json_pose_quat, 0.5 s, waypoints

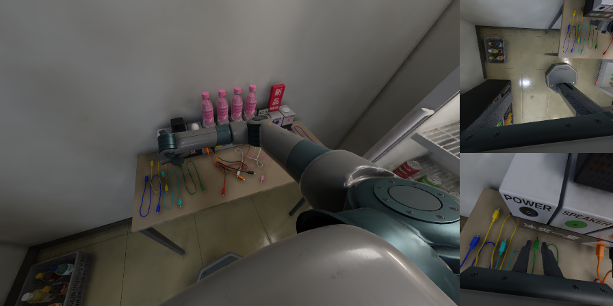R 671 -10 40, 41 -2 -91, -3 -100 0, 27. L 405 477 505, -12 -4 -99, 3 -100 3, 128. Base. Head -27 50. Camera 124 -32 684, 58 -29 -76, -45 -89 0
{"right": {"position": [0.671, -0.010, 0.040], "rotation": [0.004, 0.978, -0.016, 0.207], "gripper": 0.027}, "left": {"position": [0.405, 0.477, 0.505], "rotation": [0.018, 0.998, 0.012, -0.059], "gripper": 0.128}, "base": [0.000, 0.000, 0.000], "head": [-0.465, 0.867]}

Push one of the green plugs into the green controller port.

{"right": {"position": [0.671, -0.010, 0.020], "rotation": [0.004, 0.978, -0.015, 0.208]}}
